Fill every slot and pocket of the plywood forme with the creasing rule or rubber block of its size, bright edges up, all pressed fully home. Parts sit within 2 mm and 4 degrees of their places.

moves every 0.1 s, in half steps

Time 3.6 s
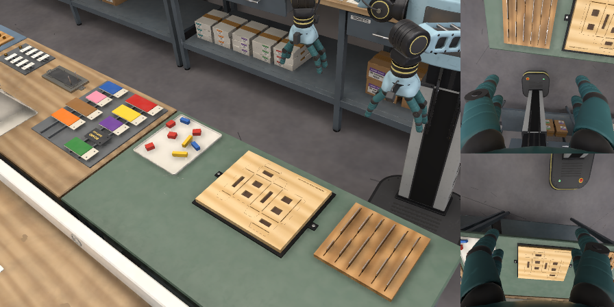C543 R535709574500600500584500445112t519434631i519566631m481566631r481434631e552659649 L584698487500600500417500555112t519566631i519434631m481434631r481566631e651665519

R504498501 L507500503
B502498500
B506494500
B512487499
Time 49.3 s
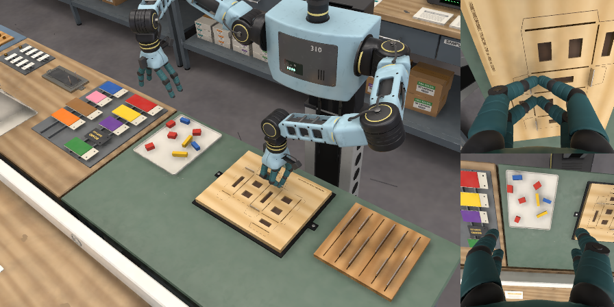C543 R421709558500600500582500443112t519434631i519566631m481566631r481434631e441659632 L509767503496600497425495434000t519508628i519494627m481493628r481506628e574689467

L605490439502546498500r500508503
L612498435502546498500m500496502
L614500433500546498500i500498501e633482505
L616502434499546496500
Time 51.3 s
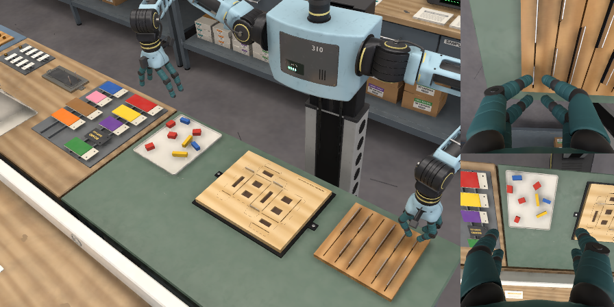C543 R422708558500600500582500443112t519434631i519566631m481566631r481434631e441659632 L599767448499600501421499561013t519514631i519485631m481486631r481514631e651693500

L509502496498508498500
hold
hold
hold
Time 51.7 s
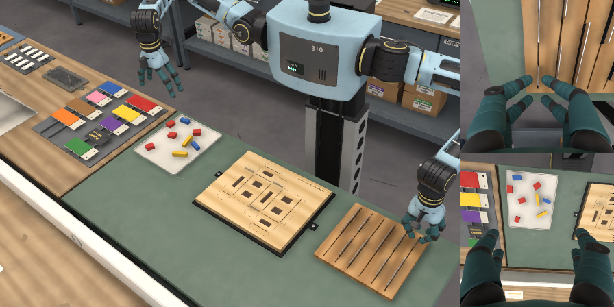C543 R422709558500600500582500443112t519434631i519566631m481566631r481434631e441659632 L600768447499600500423500564013t519514631i519485631m481486631r481514631e652693501

L500500502
hold
L498500502
hold
L499500504
hold
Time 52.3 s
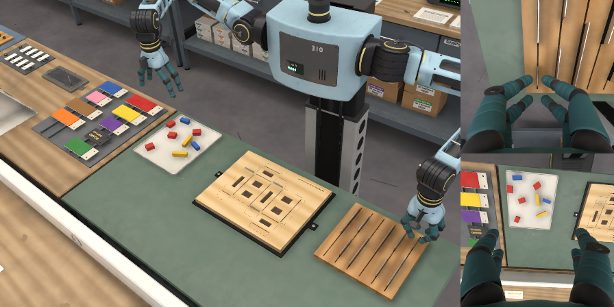C543 R422709558500600500582500443112t519434631i519566631m481566631r481434631e441659632 L600768447500600500423500564013t519514631i519485631m481486631r481514631e651693501

hold
hold
L502512502
L502526502
L502534502
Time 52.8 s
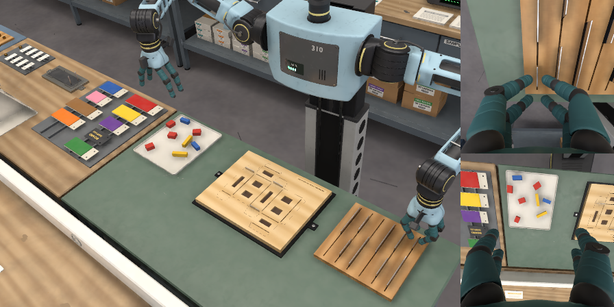C543 R422709558500600500582500443112t519434631i519566631m481566631r481434631e441659632 L600770447500600500423500564013t519514631i519485631m481486631r481514631e651693500

L500532502
L500522502
hold
hold
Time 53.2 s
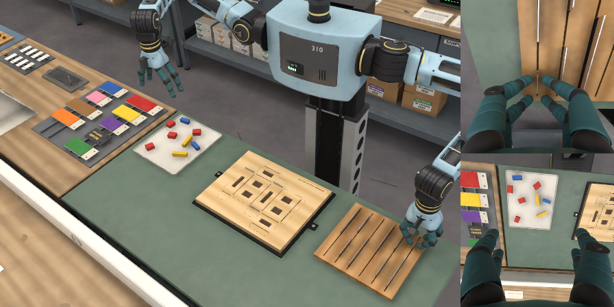C543 R422709558500600500582500443112t519434631i519566631m481566631r481434631e441659632 L600774447500600500423500564013t519514631i519485631m481486631r481514631e650693499

hold
Lt500495500i500505500m500505500r500495500
hold
Lt500495500i500505500m500505500r500495500
Lt500495500i500505500m500505500r500495500
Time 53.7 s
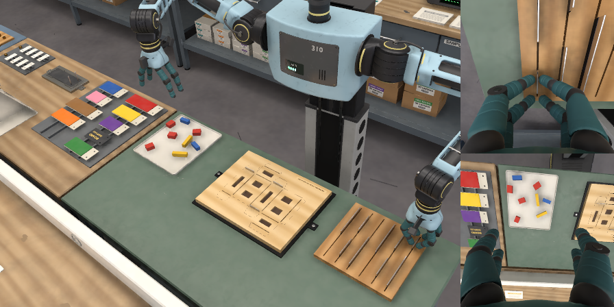C543 R422709558500600500582500443112t519434631i519566631m481566631r481434631e441659632 L600774447500600500423500564004t519510631i519490631m481490631r481510631e650693499

Lt500495500i500505500m500505500r500495500
Li500505500m500505500r500495500
Lt500492496i500513494m500512494r500488494
Lt500484490i500525484m500524485r500477485
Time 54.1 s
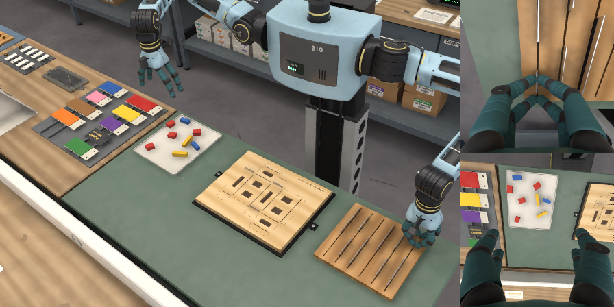C543 R422709558500600500582500443112t519434631i519566631m481566631r481434631e441659632 L600774447500600500423500564000t519506631i519492632m481494631r481506631e650693499

Lt500478485i500533475m500532476r500469476
Li500532476
Lt500479487i500533476m500531477r500469477
hold
hold
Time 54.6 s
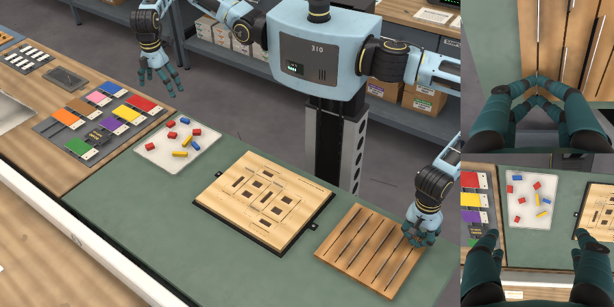C543 R422709558500600500582500443112t519434631i519566631m481566631r481434631e441659632 L600774447500600500423500564000t519505630i519494631m481495630r481505630e650693499

L500484502
L498468502500502500500
L491458506500508500500
L478458512502514498500
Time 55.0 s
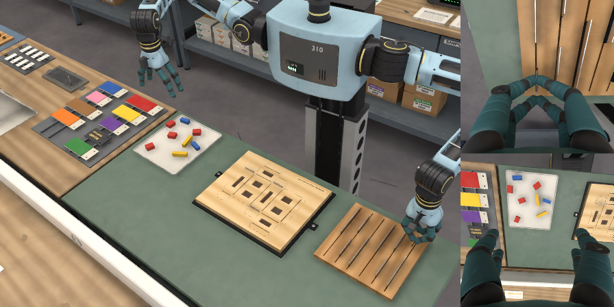C543 R422709558500600500582500443112t519434631i519566631m481566631r481434631e441659632 L599769448500600500425500566000t519505630i519494631m481495630r481505630e651693500

L453466523502524498500
L428474531502532498500
L403486540502538498500
L388492546502540498500
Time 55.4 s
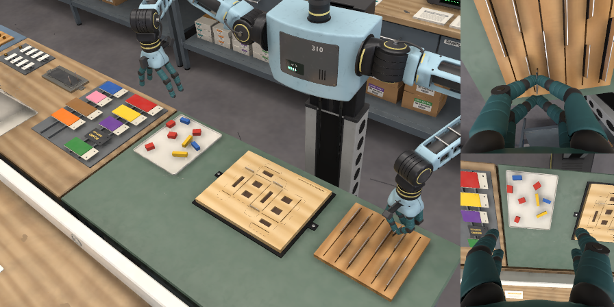C543 R422709558500600500582500443112t519434631i519566631m481566631r481434631e441659632 L586765453502600500439501579000t519505630i519494631m481495630r481505630e648691495

L379498552502540500500
L377498552502538500500e426478418
Re500496500 L378498554502538500500e410472417
L377498552502538500500
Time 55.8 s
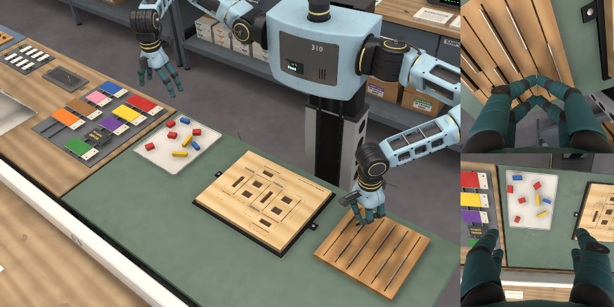C543 R422709558500600500582500443112t519434631i519566631m481566631r481434631e441658632 L564765462503600501459501591000t519505630i519494631m481495630r481505630e636688481

L377498552502540500500
L377498552502540500500
L375498553502540500500e366482445
L375500553500538500500
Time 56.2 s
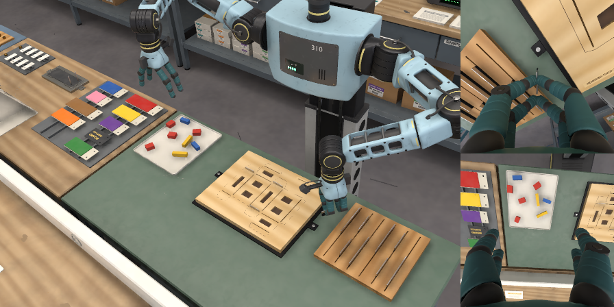C543 R421709558500600500582500443112t519434631i519566631m481566631r481434631e441658632 L542765471505600501483500599000t519505630i519494631m481495630r481505630e614684469

L375498553500538500500
L378498554500538500500
L377498552500540500500
L377498552500540500500
